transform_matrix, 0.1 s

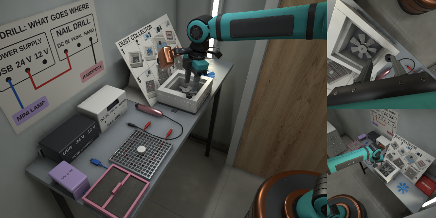R 642 -202 119, 11 2 -99, -60 80 -5, 51. Camera 564 585 621, 18 -76 -63, -97 -23 -1
matrix: -0.794 -0.599 0.109 0.642 -0.601 0.799 0.016 -0.202 -0.096 -0.053 -0.994 0.119; gripper: 0.051

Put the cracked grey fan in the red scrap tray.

matrix: -0.889 -0.423 0.174 0.643 -0.429 0.903 0.004 -0.215 -0.159 -0.071 -0.985 0.120
